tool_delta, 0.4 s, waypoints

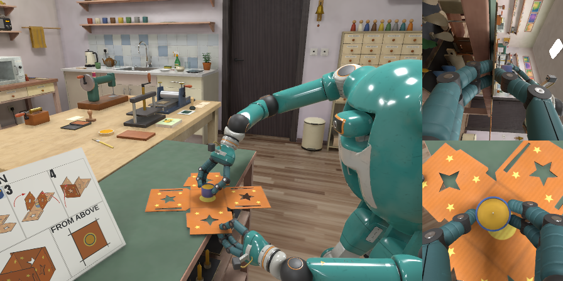R -8 466 869, -43 79 -43, -71 -1 70, 38, tips 0 -28 146, 12 27 146, -12 28 146. L 34 515 705, -67 4 74, -1 -100 5, 0, tips 0 8 145, 12 -5 146, -12 -5 146. Base. Camera 1319, 0 33 94, 100 0 0

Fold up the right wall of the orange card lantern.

R500500500500500500485t500511497i500492498m500492498 L501503501504500503501t500472482i500522488m500522487 B500500500
